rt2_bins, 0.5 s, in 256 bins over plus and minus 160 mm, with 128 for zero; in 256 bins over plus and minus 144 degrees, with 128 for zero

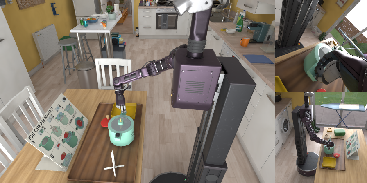R 429 -252 155, 0 0 -100, -33 94 0, 21, tips 11 23 104, 20 57 105, 4 55 105, -9 36 47, -18 35 43. Base. Camera 164 676 956, 14 -82 -56, -99 -16 -2

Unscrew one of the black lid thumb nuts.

0 128 127 127 128 128 99 141 128 120 128 128 133 128 129 136 128 128 127 132 128 126 131 128 128 128
